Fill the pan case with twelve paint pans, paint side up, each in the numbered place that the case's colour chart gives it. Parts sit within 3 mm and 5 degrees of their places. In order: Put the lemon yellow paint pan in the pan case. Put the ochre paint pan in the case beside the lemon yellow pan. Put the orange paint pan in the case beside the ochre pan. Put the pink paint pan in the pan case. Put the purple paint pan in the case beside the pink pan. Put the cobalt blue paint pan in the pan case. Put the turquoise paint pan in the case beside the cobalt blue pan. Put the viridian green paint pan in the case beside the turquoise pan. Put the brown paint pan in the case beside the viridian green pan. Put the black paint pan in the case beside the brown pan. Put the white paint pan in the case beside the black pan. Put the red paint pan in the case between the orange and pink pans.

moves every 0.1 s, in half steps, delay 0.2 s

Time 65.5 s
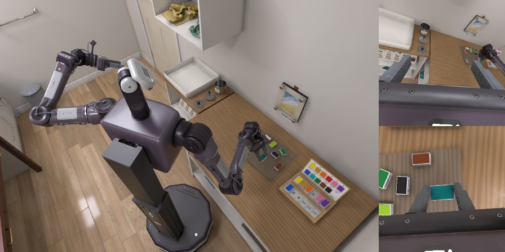C551 R578800412534586461424500435044e518749353 L384683506584548526546464419110e309681417

R565500405498504499500
R565500405500504500500
R562500406501506498500
R561500408
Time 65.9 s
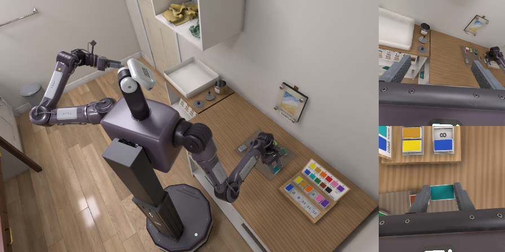C551 R592800391532586459421499438044e513749348 L384683506584548526546464419110e309681417

R557502413498504499500
R548508426500506500500
R540512442
R526518461500502500500
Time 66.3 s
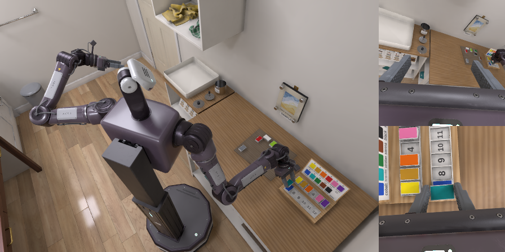C551 R604801373530586458419500441044e512749347 L384683506584548526546464419110e309681417

R514522475498502499500
R506524490
R501522496
R498518499
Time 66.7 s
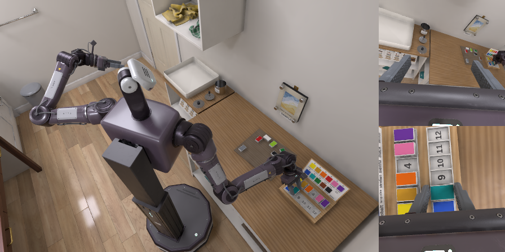C551 R609806367530585457418499443044e513749348 L384683506584548526546464419110e309681417

R498514499501500498510
R498510499
hold
hold
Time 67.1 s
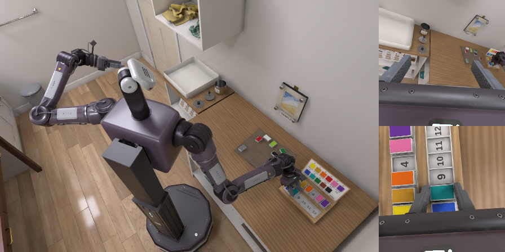C551 R609810367530585457418500442044e513749348 L384683506584548526546464419110e309681417

hold
hold
hold
R501500498
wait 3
R498484499
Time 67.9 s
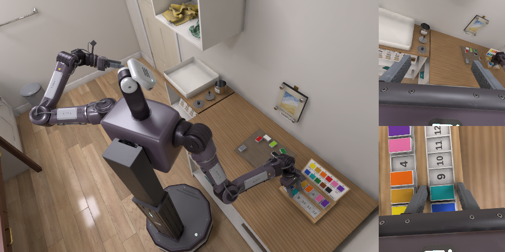C551 R609810367530585457418500443054e513749348 L384683506584548526546464419110e309681417

R499468502502498501500
R501462513500490500500
R502462533498480499500
R503468563498464499500
R506476590500452500500
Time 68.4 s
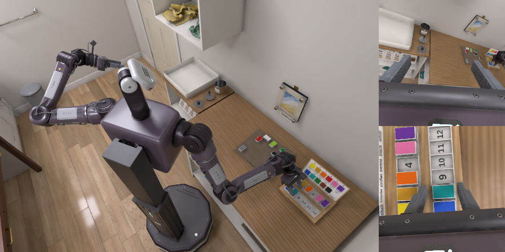C551 R609804369533585459421500438054e513749347 L384683506584548526546464419110e309681417

R506486605500446500500
R505494614499446497500e510504519
R505498615499444497500e513504522
R505498615501444498500
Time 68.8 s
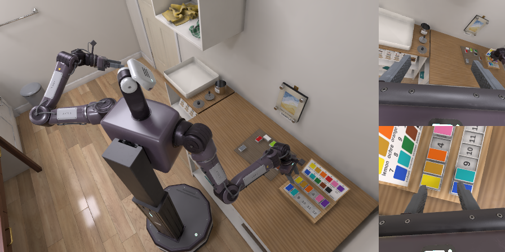C551 R610799390546585472448499414054e514749350 L384683506584548526546464419110e309681417

R504500617501446498500
R503502615501446498500
R501506603501446498500
R500508588503450499500
